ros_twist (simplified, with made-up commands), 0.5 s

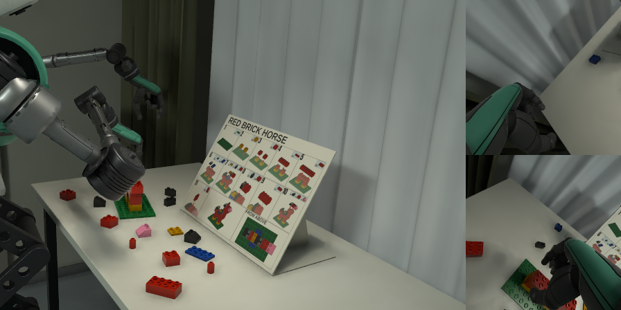R 406 96 106, 0 0 -100, 100 4 0, 29, tips 15 17 124, 15 77 126, 6 43 74, -10 41 64, -21 39 58. L 545 299 203, -1 0 -100, -98 18 1, 29, tips 15 -17 124, 15 -77 125, 6 -44 74, -10 -40 66, -21 -39 59. Camera -11 -1219 537, 48 83 -27, 87 -49 6

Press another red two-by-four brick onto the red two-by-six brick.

right_twist: {linear: {x: -0.001, y: 0.235, z: -0.055}, angular: {x: 0.00, y: 0.02, z: 1.04}}
right_gripper: {position: 0.027}
right_thumb: {thumb_x: -0.002, thumb_y: 0.002, thumb_z: 0.001}
right_index: {index_x: -0.002, index_y: -0.002, index_z: 0.000}
right_middle: {middle_x: 0.000, middle_y: 0.000, middle_z: 0.000}
right_ring: {ring_x: 0.000, ring_y: 0.000, ring_z: 0.002}
right_little: {little_x: 0.000, little_y: 0.000, little_z: 0.000}
left_twist: {linear: {x: 0.000, y: 0.000, z: 0.000}, angular: {x: 0.00, y: 0.00, z: 0.00}}
left_gripper: {position: 0.028}
left_thumb: {thumb_x: 0.000, thumb_y: 0.000, thumb_z: 0.000}
left_index: {index_x: 0.000, index_y: 0.000, index_z: 0.000}
left_middle: {middle_x: 0.000, middle_y: 0.000, middle_z: 0.000}
left_ring: {ring_x: 0.000, ring_y: 0.000, ring_z: 0.000}
left_little: {little_x: 0.000, little_y: 0.000, little_z: 0.000}
